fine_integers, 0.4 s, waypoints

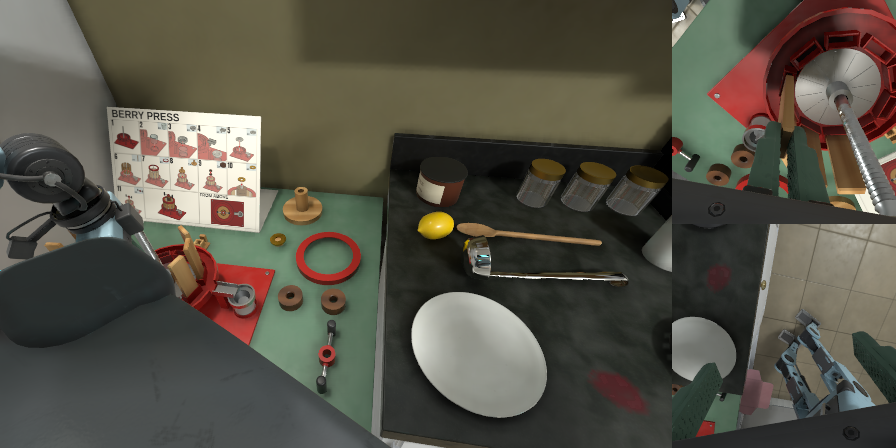R 349 -276 1261, 0 0 -100, -64 -76 -1, 110. L 236 499 997, 15 -9 -98, 49 87 -1, 8. Base. Head 33 43. Camera 124 45 1414, 61 40 -68, 54 -84 0
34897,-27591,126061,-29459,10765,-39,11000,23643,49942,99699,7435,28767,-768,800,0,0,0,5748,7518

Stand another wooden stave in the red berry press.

34861,-27637,126098,-29417,10749,-240,11000,23596,49945,97206,7420,28764,-747,0,-50,44,3,5743,7517
